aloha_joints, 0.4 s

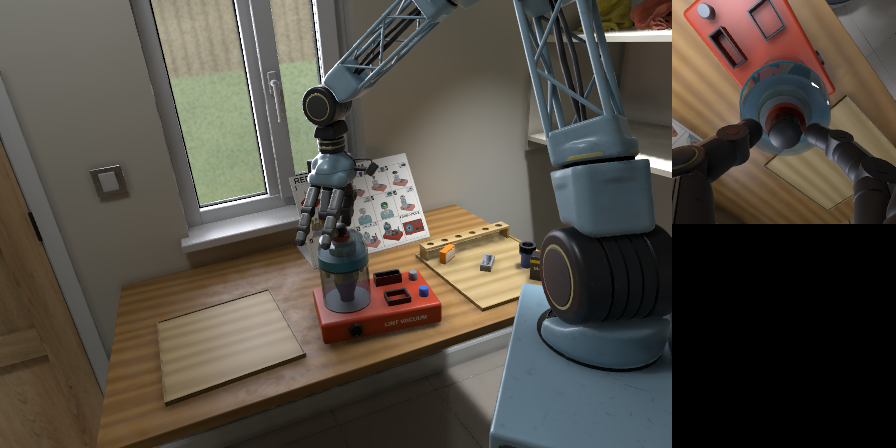R joints 63 23 49 113 -22 52 -92, 585 -219 271, 1 0 -100, 1 100 0, 41, tips 0 -34 176, 30 124 157, 0 31 178, -30 125 157. Torso joints 506. Base. Camera 119 649 699, 44 -80 -40, -89 -44 -10
[1.099, 0.406, 0.857, 1.979, -0.385, 0.913, -1.606, 0.27, 0.000, -0.034, 0.176, 0.030, 0.124, 0.157, 0.000, 0.031, 0.178, -0.030, 0.125, 0.157, 0.506, 0.000, 0.000, 0.000]

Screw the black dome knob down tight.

[1.237, 0.491, 1.055, 1.977, -0.516, 0.962, -2.265, 0.27, 0.000, -0.034, 0.175, 0.030, 0.125, 0.157, 0.000, 0.031, 0.178, -0.030, 0.125, 0.157, 0.506, 0.000, 0.000, 0.000]
